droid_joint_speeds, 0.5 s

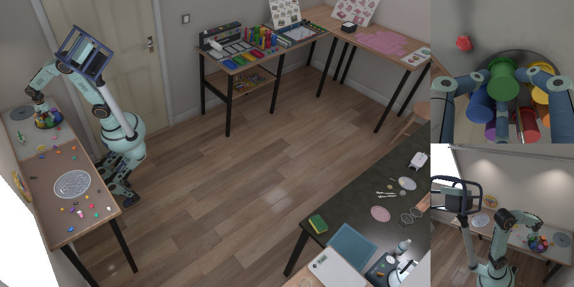R joints 35 0 122 9 49 17, 292 -202 57, 1 0 -100, 54 -84 0, 39, tips 0 -26 146, 25 13 146, -24 14 146. Torso joints 152. Base. Camera 294 1712 1411, -42 -56 -71, -80 59 1

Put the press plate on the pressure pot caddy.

[0.01, -0.05, -0.05, -0.01, 0.11, 0.01, 0.61, 0.000, -0.018, 0.000, 0.010, 0.009, 0.001, -0.014, 0.008, 0.001, 0.000, 0.000, 0.000, 0.000]
